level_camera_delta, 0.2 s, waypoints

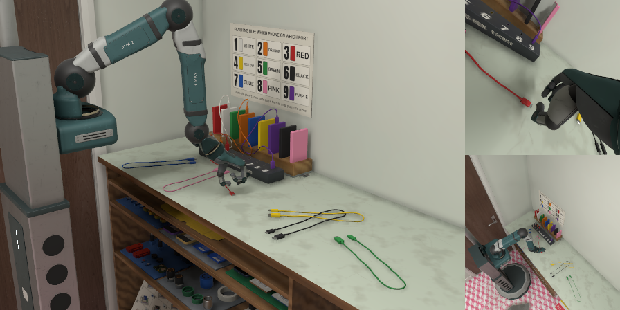R -3 696 1757, 3 100 1, 97 -3 25, 7, tips 17 31 106, 18 63 108, 6 43 74. Base. Camera 732, 0 32 95, 100 1 0

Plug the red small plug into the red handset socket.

R496519513499496504499t500500500i500500500m500501500 B500500500
